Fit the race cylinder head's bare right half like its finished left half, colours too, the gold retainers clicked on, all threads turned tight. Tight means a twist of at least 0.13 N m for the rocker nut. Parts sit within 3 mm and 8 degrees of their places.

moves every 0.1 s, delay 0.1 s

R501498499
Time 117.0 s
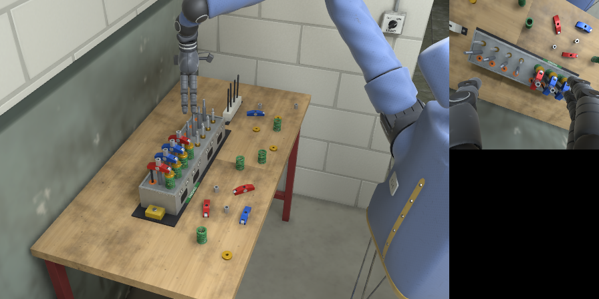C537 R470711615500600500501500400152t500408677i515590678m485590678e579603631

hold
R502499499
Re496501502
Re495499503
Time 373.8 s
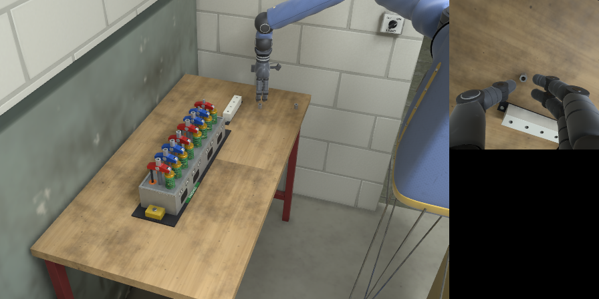C537 R543774726500600500502500400028t500474676i515525678m485524678e633631693

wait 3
R501498498
R501497498
R501497498
hold
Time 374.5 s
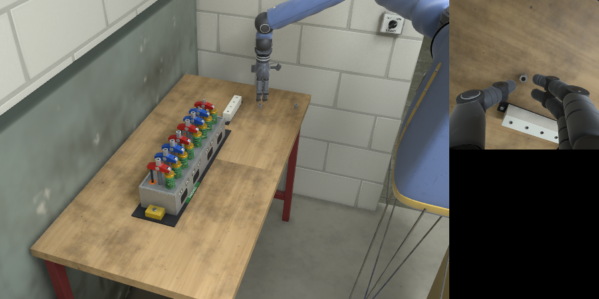C537 R544775727500600500502500400028t500474676i515525678m485524678e633631693

hold
R501503499500506500500t500502500i500497500m500497500
R501507500500514500500t500504500i500496500m500496500
R501508501501520500500
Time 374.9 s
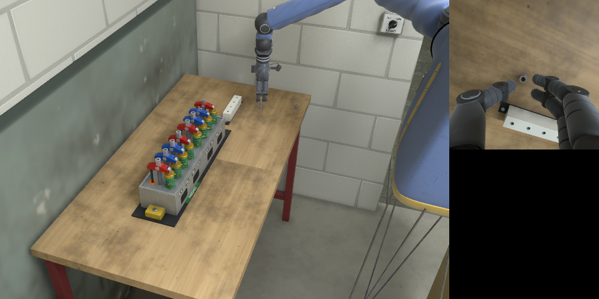C537 R544776726500600500496500400026t500475676i515523678m485523678e633632693

R501508501501523500500t500501500i500499500m500499500
R502512501500521500500t500503499i500497499m500497499
R501515500500517500500t500501500i500499500m500499500
R500514500500509500500t500504499i500497499m500497499
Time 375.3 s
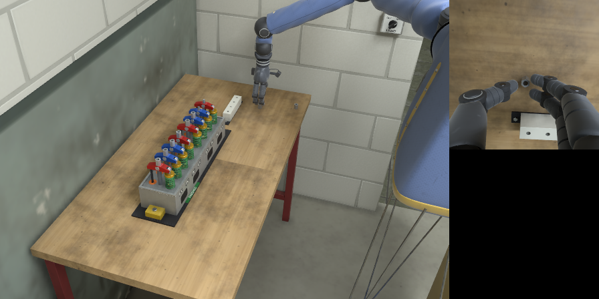C537 R544781728500600500465500406019t500478676i515520677m485520677e632637693

R501511499t500501501i500498501m500498501
R501505499t500502501i500497501m500497501
Rt500502501i500497501m500497501
Rt500504500i500495500m500495500
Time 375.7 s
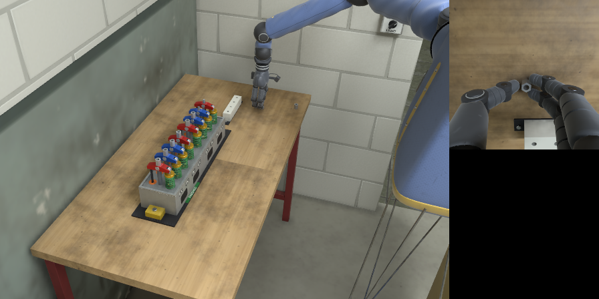C537 R544786728500600500461500408015t500480676i515518678m485518678e631641692

Rt500505500i500494500m500494500
Rt500504500i500494500m500494500
Rt500501501i500495500m500494500
Rt500499500i500494499m500500499
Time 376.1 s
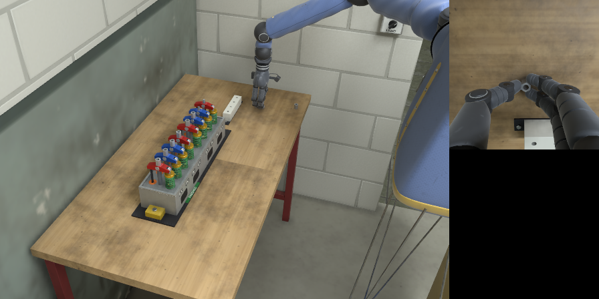C537 R544786728500600500461500408006t500484677i515513679m485513679e631641692

Rt500503499i500497499m500497499
Rt500508497i500496498m500496498
Rt500511496i500495498m500494498
Rt500508497i500496498m500495498
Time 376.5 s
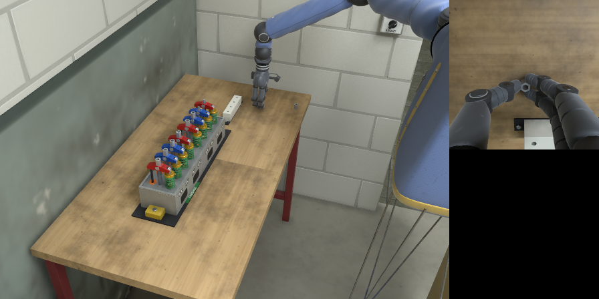C537 R544786728500600500461500408004t500484677i515511678m485511678e631641692

Ri500495498m500494498
Rt500507497
hold
Ri500494498
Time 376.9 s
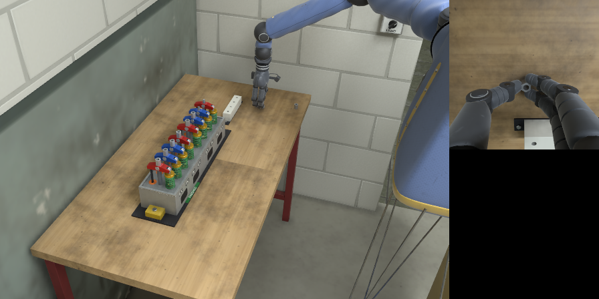C537 R544786728500600500461500408003t500485676i515511678m485511678e631641692

Rt500508497i500494497
R501496498m500493497
R500488498500499500500
R498479496500496500500
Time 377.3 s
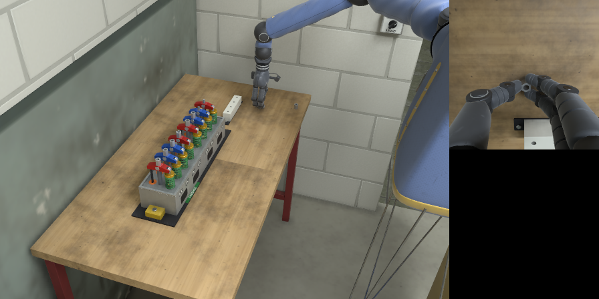C537 R544785728500600500461500408003t500485676i515511678m485511678e631640692

R492469488500489500500e493483500
R484462478500481500500t500509497i500493498
R476460470501475500500t500509496m500493497
R473465466500471500500t500510496i500493497m500492497
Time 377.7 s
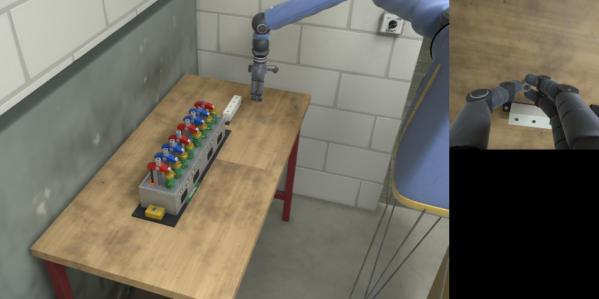C537 R540774723500600500476500403003t500486676i515511678m485511678e632633693

R472469464500467499500t500509496i500492497
R472472465500465499500
R470473463500462500500
R470474462500460500500
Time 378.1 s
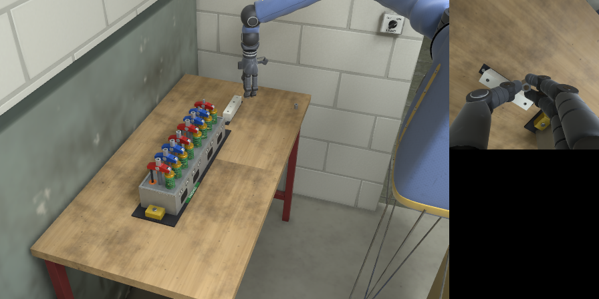C537 R528761709500600501524501403002t500486676i515511678m485511678e624624691

R470474462500459500500e471489488
R470475462500459500500
R470478462500458500500
R469478461499458500500e468491484
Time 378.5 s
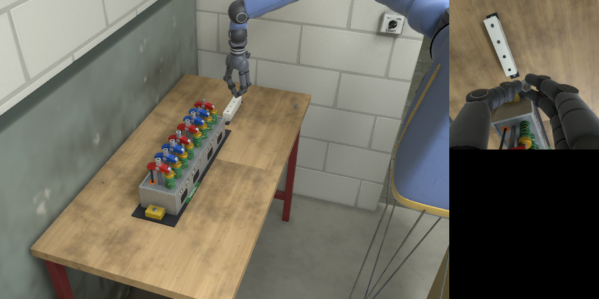C537 R512749692500600501580501440002t500486676i515511678m485511678e614617686

R469478460499458499500e468496484
R469479461500459500500e467493482
R468480460500461500500e465487478
R469482460500463500500e465486476
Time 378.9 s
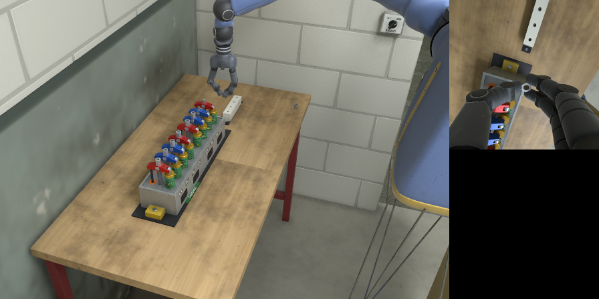C537 R500742677500600500600500492002t500486676i515511678m485511678e600612680

R467481459500465501500e465486474
R469484460500468500500
R469487461500472500500
R470490463499477501500
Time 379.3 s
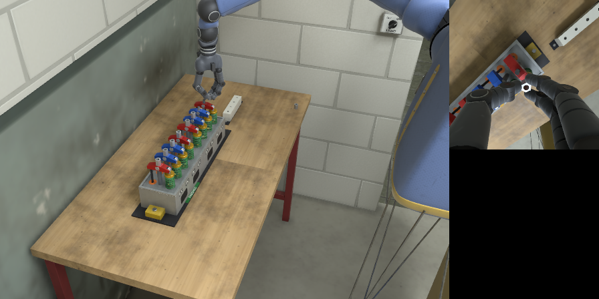C537 R483734658500600500588499548002t500486676i515511678m485511678e586604669

R478498471500484501500e476507482
R487502482500490500500e484515490
R495503491500495500500e491515496
hold
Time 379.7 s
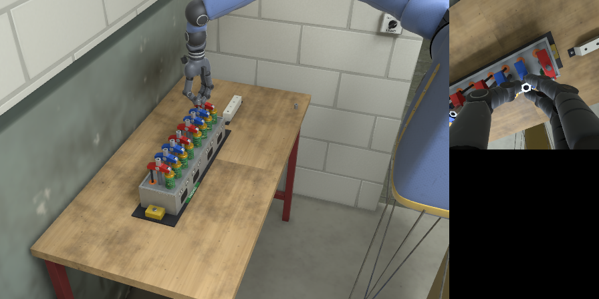C537 R474734648500600500575500566002t500486676i515511678m485511678e576605661

hold
hold
R501501498
R500505498
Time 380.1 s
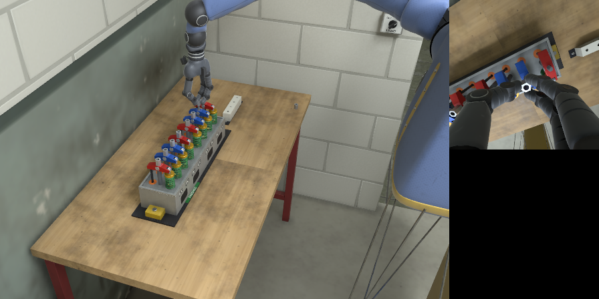C537 R474734648500600500575500566002t500486676i515511678m485511678e576606662

R500507499
R501507499
R501506499
R502507499
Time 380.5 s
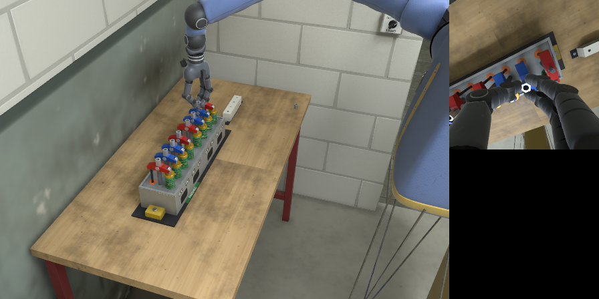C537 R474738648500600500575500566002t500486676i515510678m485511678e575608661

R501504498
hold
hold
R501499498500522500500
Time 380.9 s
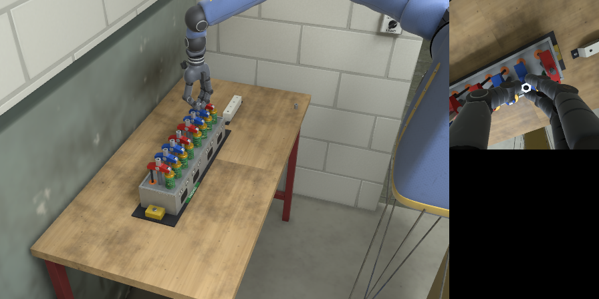C537 R474739648500600500575500566002t500486676i515510678m485511678e575609661

R500499499500544500500
R500499500500551500500
R501499499500551500500
R501499499500552500500e500517502
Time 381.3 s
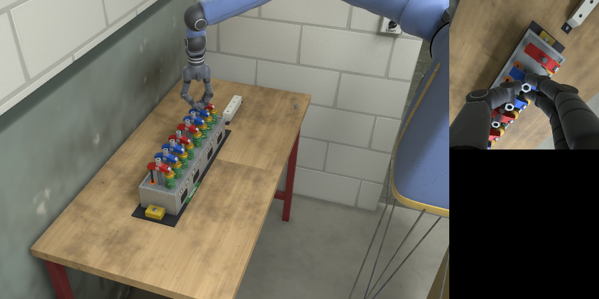C537 R474739649500600500599500512002t500486676i515510678m485511678e576614663

R501499499500551500500
R501498499500545500500t500506498i500495498m500495498
R501497499500526500500t500501500i500499500m500499500e498506498
R501496498t500499500i500501500m500501500
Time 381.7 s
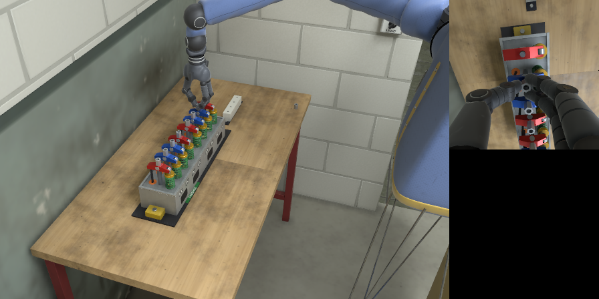C537 R474739649500600500587500451002t500486676i515510678m485511678e578620665

Rt500498500i500503500m500502500
Rt500497500i500504500m500504500
Rt500495500i500507500m500507500
Rt500493500i500510500m500510500
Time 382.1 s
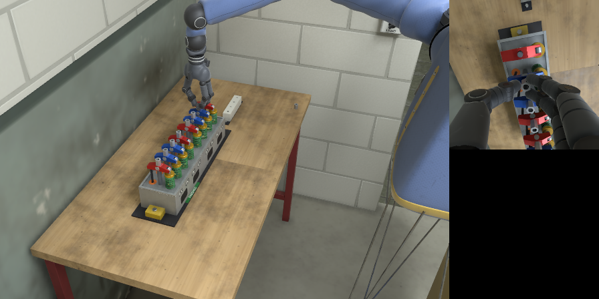C537 R474739649500600500583500445009t500482677i515514678m485514678e578619665

Rt500496500i500510500m500507500
Ri500505500
Ri500501500
R508499500
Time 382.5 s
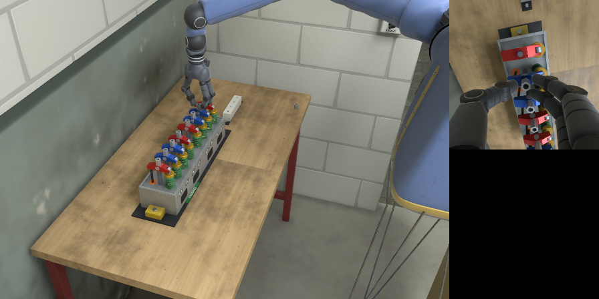C537 R474739649500600500584500445022t500477677i515523678m485522678e578619665

R519499502i500499500
R524499500i500499500
R523499494
R516499485e504499503
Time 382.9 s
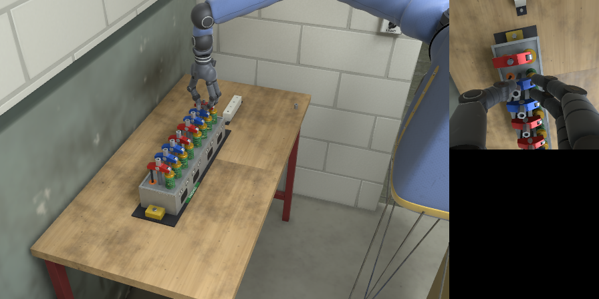C537 R481739650499600501583501445026t500474678i515522678m485522678e583619669

R507499477t500505499e495490495
R495498476t500504499e486489488
R484498481
R480500493t500497500
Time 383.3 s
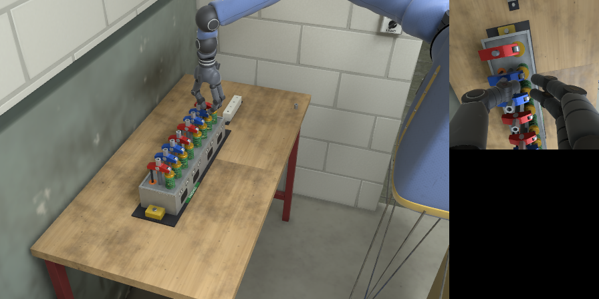C537 R483739642499600500583501445018t500481676i515522678m485522678e583615669

R481502505
R489500514t500496501
R498498518t500495502
R508498518t500495502
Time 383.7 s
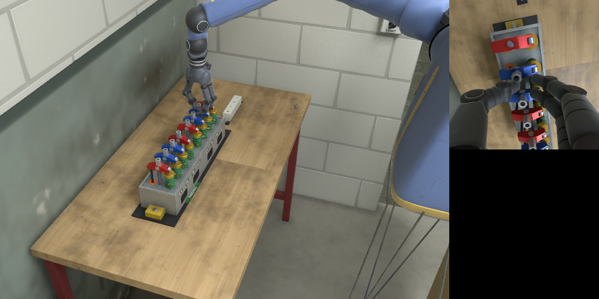C537 R476740643500600500584500445019t500480675i515522678m485522678e577616664

R516498515500501500500t500499500
R519498506t500502499
R520498495t500504499
R514498484t500505499
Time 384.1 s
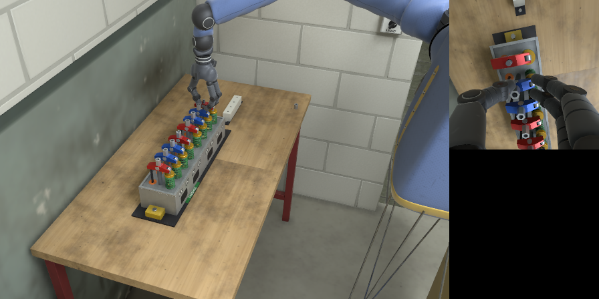C537 R482740650500600500583500445026t500473677i515522678m485522678e582616668

R506498478t500505499
R495499477
R484499482t500501500
R480500493t500498501
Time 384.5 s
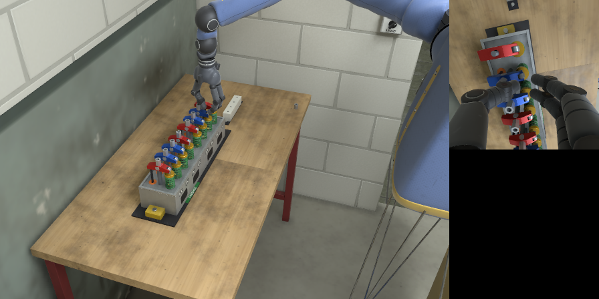C537 R484739643500600500583500444018t500481676i515522678m485522678e583616669

R481500505t500496501e483501486
R488500514t500494502e489501491
R497498518t500493502
R508498519
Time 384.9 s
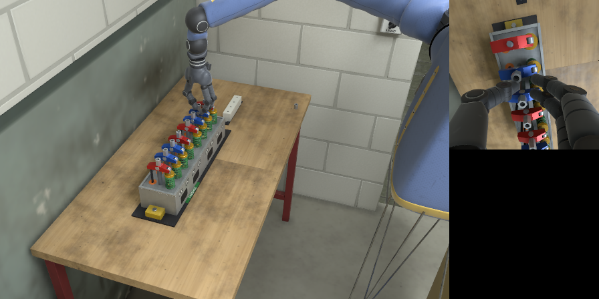C537 R476740643500600500583500445019t500480676i515522678m485522678e577616664

R516498516t500498500
R519498505t500502499
R519498494t500504499
R514498485
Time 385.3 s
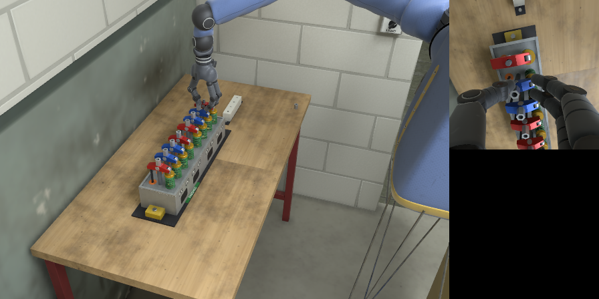C537 R482740650500600500583500445027t500472678i515522678m485522678e582616668

R506498478t500505499
R495499477t500505499
R484499481
R479500493t500498500
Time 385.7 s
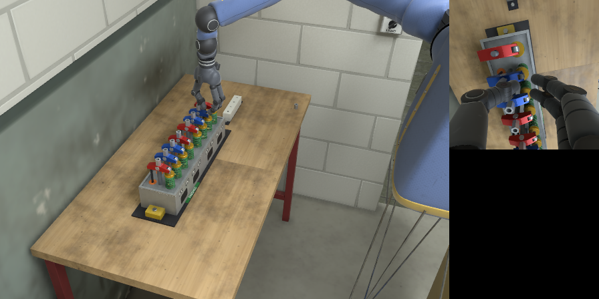C537 R483740642500600500583500444018t500481676i515522678m485522678e583616669

R480500505t500496501
R485500516
R491499523t500494502
R496499520t500495502
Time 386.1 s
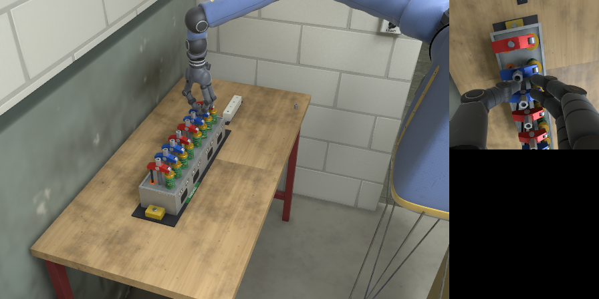C537 R475740645500600500583500445020t500479676i515522678m485522678e577617664

R500498509t500497501
Rt500499500
Rt500501500
hold
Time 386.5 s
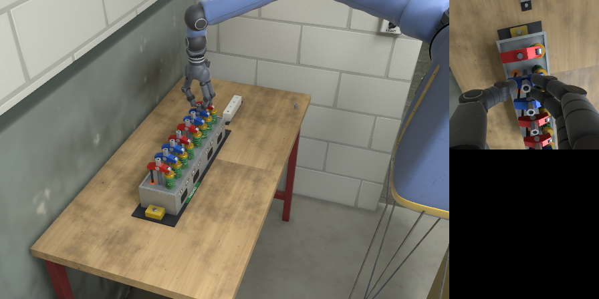C537 R475740650500600500583500445024t500475677i515522678m485522678e577617664

hold
hold
R501500499
hold
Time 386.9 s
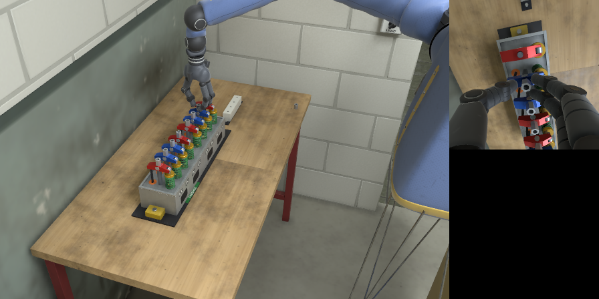C537 R474740650500600500583500445023t500477677i515522678m485522678e577617664

hold
R502498499
R512498500e505498504
R522497500
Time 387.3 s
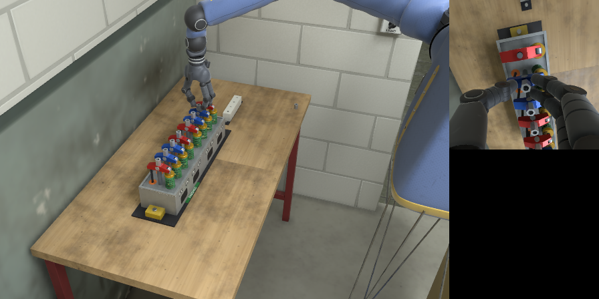C537 R475740650500600500583500445023t500477677i515522678m485522678e577617664

R524497497
R521498491t500503499
R512498482t500505498
R503498477t500505498
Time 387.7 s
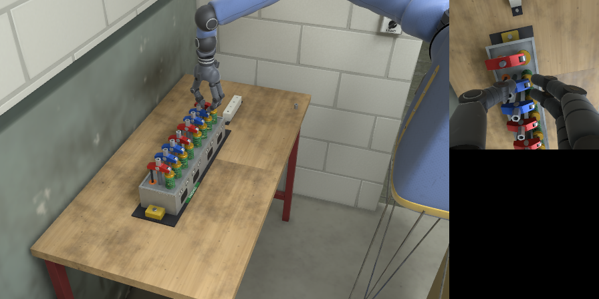C537 R484740648500600500583500444025t500474678i515522678m485522678e584616670

R491498478t500503499
R482499484
R479500496t500497501
R482500507t500496501
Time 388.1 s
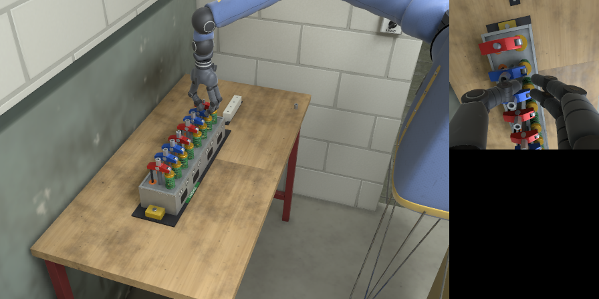C537 R480740641500600500583500445017t500482675i515522678m485522678e580616667

R491500516t500494502
R500499519
R510499519t500496501
R516498513
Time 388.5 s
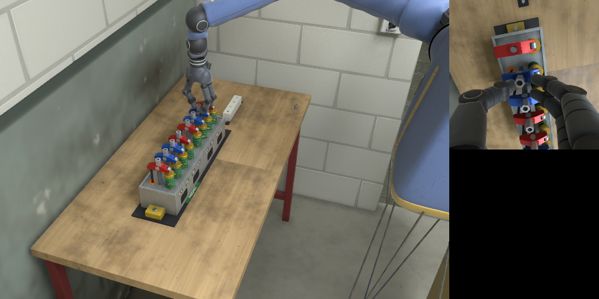C537 R476740646500600500584500445024t500475677i515522678m485522678e578617665

R519498503
R518498492t500504499e508499506
R512498483t500504499
R506498478t500504499
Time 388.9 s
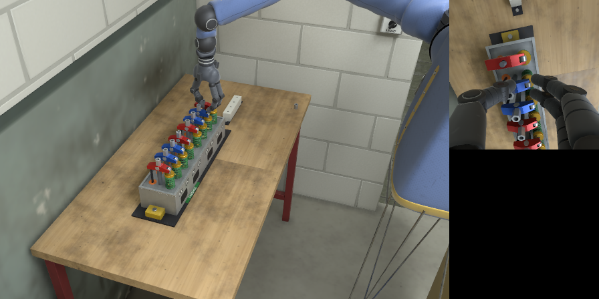C537 R484740648500600500583500444025t500474677i515522678m485522678e584616669

R505498480t500504499
R506499490
R505499510
R500499524t500499501
